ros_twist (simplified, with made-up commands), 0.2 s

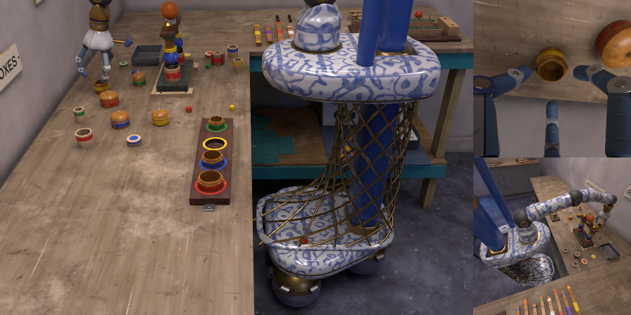R 756 25 904, 19 4 -98, 34 93 11, 61, tips 0 -38 147, 33 19 146, -33 19 147. Base. Camera 271 1449 1517, 3 -83 -55, -100 -2 -2

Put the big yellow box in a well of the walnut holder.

twist: {linear: {x: -0.002, y: 0.000, z: -0.018}, angular: {x: 0.00, y: 0.00, z: 0.00}}
gripper: {position: 0.061}
thumb: {thumb_x: 0.000, thumb_y: 0.000, thumb_z: 0.000}
index: {index_x: 0.000, index_y: 0.000, index_z: 0.000}
middle: {middle_x: 0.000, middle_y: 0.000, middle_z: 0.000}
cmd_vel: {linear: {x: 0.000, y: 0.000}, angular: {z: 0.00}}
